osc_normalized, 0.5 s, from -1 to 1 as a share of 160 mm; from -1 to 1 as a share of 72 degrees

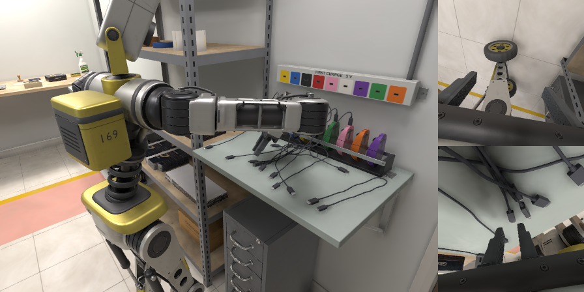R 415 -202 968, -32 38 -87, -75 -66 0, 23. L 145 336 523, -23 -31 -92, 96 -24 -16, 110. Base. Camera -333 -665 1408, 68 59 -43, 64 -77 -3

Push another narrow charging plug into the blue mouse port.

[-0.028, 0.018, -0.063, -0.001, 0.007, -0.002, 0.59, 0.000, 0.000, 0.000, 0.000, 0.000, 0.000, -1.00, 0.000, 0.000, 0.000]
